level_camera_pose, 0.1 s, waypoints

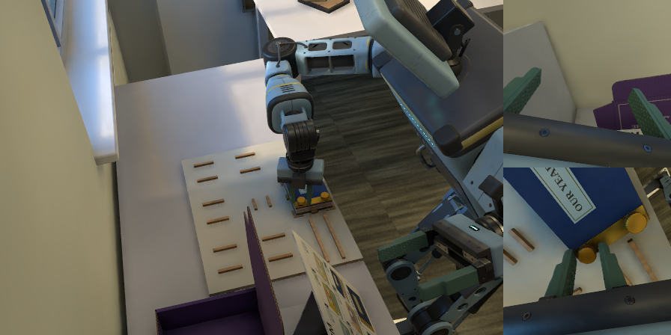R 51 1015 1008, 0 100 1, 98 0 -18, 29. L 161 608 458, -95 8 -30, -24 44 87, 110. Base. Camera 1855, -5 66 75, 100 8 0
R513754502500600501598500482029 L540652364405508470476544587110 B500500500

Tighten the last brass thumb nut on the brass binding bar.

R513754502499600501573501432000 L540652365405509470476544587110
